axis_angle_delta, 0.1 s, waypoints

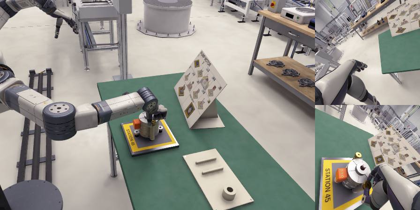R 530 -563 982, 0 0 -100, 94 34 0, 10, tips 16 29 106, 18 64 108, 6 44 69, -10 40 62, -21 40 56. L 496 86 1226, 0 0 -100, -100 0 0, 96, tips 15 12 123, 21 -106 124, 4 -106 125, -13 -107 122, -28 -104 102. Camera -127 -1220 1714, 60 58 -56, 71 -70 4

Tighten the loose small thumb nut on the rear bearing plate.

right position: 0.0 0.0 0.0; rotation: 0.02 -0.01 -1.00 21.6; gripper: 0.0; thumb: 0.3 1.8 -0.8; index: 0.3 -2.0 -1.2; middle: 0.0 0.0 -0.4; ring: 0.0 0.0 -0.3; little: 0.0 0.0 -0.3
left position: 0.0 0.0 0.0
